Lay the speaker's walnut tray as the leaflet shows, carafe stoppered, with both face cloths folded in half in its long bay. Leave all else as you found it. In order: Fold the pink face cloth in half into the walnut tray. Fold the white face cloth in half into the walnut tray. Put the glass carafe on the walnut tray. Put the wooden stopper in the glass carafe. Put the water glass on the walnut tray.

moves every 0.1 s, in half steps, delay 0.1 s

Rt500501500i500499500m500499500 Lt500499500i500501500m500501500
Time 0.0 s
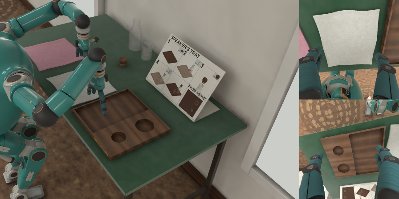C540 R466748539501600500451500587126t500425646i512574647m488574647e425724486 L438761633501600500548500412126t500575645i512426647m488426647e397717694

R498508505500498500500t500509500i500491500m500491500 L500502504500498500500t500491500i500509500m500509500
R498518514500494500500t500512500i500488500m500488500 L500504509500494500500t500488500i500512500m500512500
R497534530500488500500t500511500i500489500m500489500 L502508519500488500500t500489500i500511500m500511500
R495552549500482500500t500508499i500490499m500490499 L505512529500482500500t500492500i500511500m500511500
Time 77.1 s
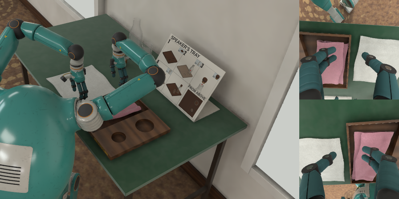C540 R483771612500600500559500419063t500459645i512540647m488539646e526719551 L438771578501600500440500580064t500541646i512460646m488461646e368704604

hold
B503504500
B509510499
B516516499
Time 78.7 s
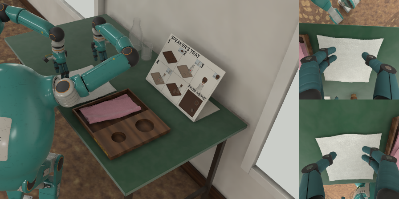C540 R455771647500600500558500419063t500459645i512540647m488540646e498719585 L409771614501600500441501581064t500541646i512460646m488461646e341704640

hold
hold
hold
hold
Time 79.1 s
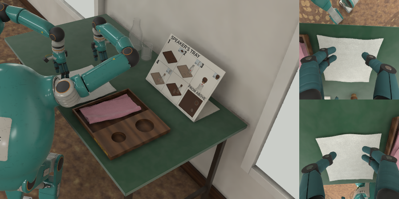C540 R456771647500600500558500419063t500459645i512540647m488540646e497719585 L410771614501600500441500581064t500541646i512460646m488461646e341704640

hold
hold
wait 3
R500512500 L500512500
R502528499 L502526499
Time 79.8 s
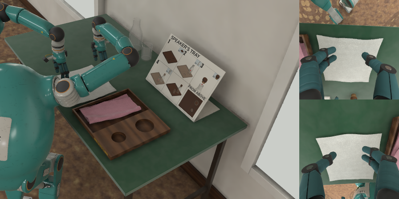C540 R455771647500600500558500419063t500459645i512540647m488540646e497719586 L410771614501600500441500581064t500541646i512460646m488461646e340704640

R504544498 L502544499
R504556498499500498500 L503554501
R504560498 L504558500497502499500
R502556499 L502556499
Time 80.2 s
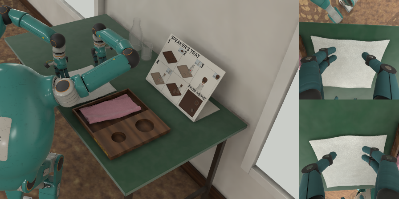C540 R456782647501600499558499419063t500459645i512540647m488540646e498721586 L410781614501600500441501581064t500541646i512460646m488461646e342708642

R501550497 L502550499
R501546497 L500542500
R500538500500500500500 L500536500
R500532500 L500532500
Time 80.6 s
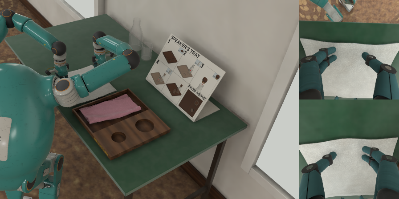C540 R456793647501600499558499419063t500459645i512540647m488540646e498723586 L411792614501600499442501581064t500541646i512460646m488461646e344714644

R500522500e502512504 L500524500
R500514500 L500514500
R502508499 L500508500
R502508499t500499500 Li500500501
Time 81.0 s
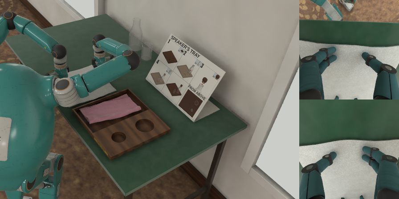C540 R456796647501600500558499419064t500460645i512540647m488540646e499725587 L411796614501600499442501581064t500541646i512460646m488461646e345717644

hold
Lm500499501
Rm500500501
Li500499500m500498501
Rt500499501
Ri500499500 Lt500501500
hold
Rt500498500 L500506500
hold
Lm500497500
Rm500501500
hold
Li500498500
Lm500497500
hold
Rt500503500i500496500m500496500 L500508500t500496500i500503500m500503500
Rt500505500i500495500m500495500 Lt500495500i500505500m500505500
hold
Rt500505500i500495500m500495500 Lt500495500i500505500m500505500
Rt500505500 Lt500499500
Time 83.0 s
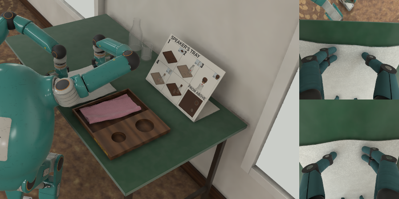C540 R456796647501600499558499419061t500461646i512538647m488539647e499725587 L411796614501600499442502581062t500541645i512462646m488462646e345717644

Ri500495500 Li500505500m500505500
Ri500496500m500496500 Lt500495500i500504500m500504500
Rt500515497i500488498m500488498 Lt500484498i500511499m500511499
Rt500525494i500481497m500480497 Lt500474494i500519497m500519497
R500506500498500501500t500527492i500478495m500477495 Lt500472493i500522496m500522496
Rt500522493i500480496m500478496 Lt500477493i500521495m500521495
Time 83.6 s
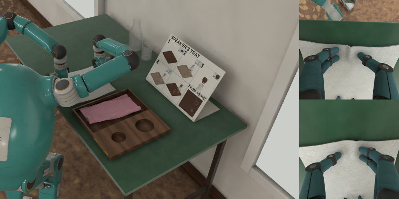C540 R456796646501600499558498419035t500477642i512528645m488530645e499725587 L411796613501600499442502581036t500524643i512471645m488472645e345717644

R499506503t500515495i500483496m500482496 Lt500484495i500518496m500519496
Rt500510498i500487498m500486498 Lt500489497i500515497m500515497
Rt500508499i500489498m500488498 L498502501t500491498i500512498m500512498
Rt500508498i500489497m500489497 Lt500490497i500512497m500511497
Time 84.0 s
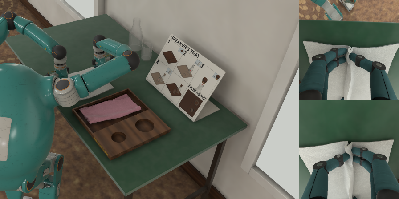C540 R456797646501600498558498419002t500494638i512513643m488513643e498725587 L411796614501600499442502581003t500508639i512488643m488489642e345717645

Rt500510497i500488497m500488497 Lt500489496m500511496
Rt500510496i500487496m500487496 Lt500488495i500513496m500512496
Rt500511496 Lt500487495
R501502502t500512495i500486495m500486495 L499502503i500514495m500513495
R499498503t500512494i500485494m500485494 L499496503t500486494m500514495
R499490503t500513494 L500488500t500486493i500515494
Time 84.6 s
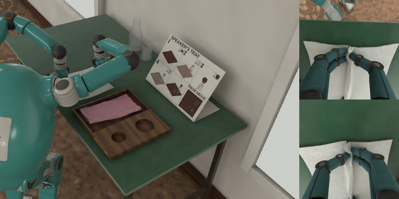C540 R456796646501600498558498419000t500495640i512512645m488512645e499725587 L411796614501600499442502581002t500508641i512488644m488489644e345717645

R500480500i500484494m500485494 L500480500i500516494m500515494
R500470500m500485494 L500470500t500485493
R500464500t500514493 L500464500
R500456500t500515492i500484493m500484493 L500456500t500484492i500516493m500515493
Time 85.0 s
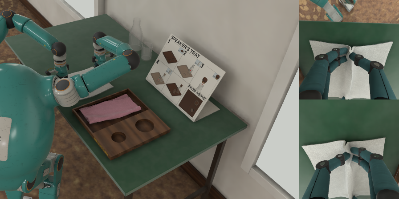C540 R456791647501600499558498419000t500494641i512511645m488511645e498724587 L411791614501600499442502581002t500508642i512489645m488490645e344715644

R500442500 L502444499
R500428500i500483493 L502430499t500484491i500517492m500516493
R500414500 L500416500
R502406499i500483492m500484493e494486501 L502408499
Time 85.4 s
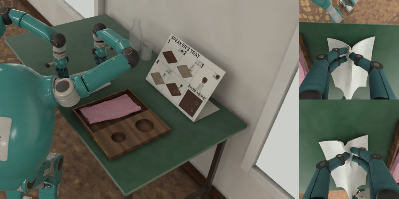C540 R456777646501600499558499419000t500494641i512510646m488510645e498720585 L411777614501600499442501581001t500508642i512489645m488490645e342709642

R504406498t500516492 L505406497
R515416489 L516416488
R530432475 L535434475
R547456460500498500500i500483492m500483492 L552456460501498502500
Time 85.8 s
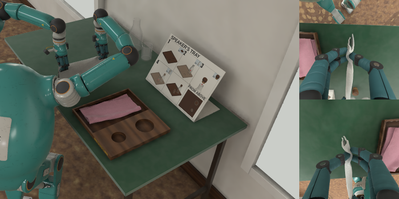C540 R459758645501600499558499419000t500494642i512510646m488511646e497717584 L413758612501600499442502581001t500508642i512489645m488490645e342701638

R563478446 L563480446
R567492440500498500500t500517491 L567494437e576510460
R559498439 L565498436502498499500e573516459
R549500444501500502500i500482492 L552500442
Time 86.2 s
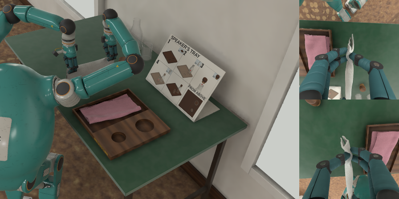C540 R472753633500600500559499420000t500494642i512511646m488511646e503719572 L427753600500600499441501581001t500508642i512489645m488490645e356699628

R535500457 L535500457
R518498474500498500500 L520500473500500500500
R506500490i500482491m500482492 L508500489
hold
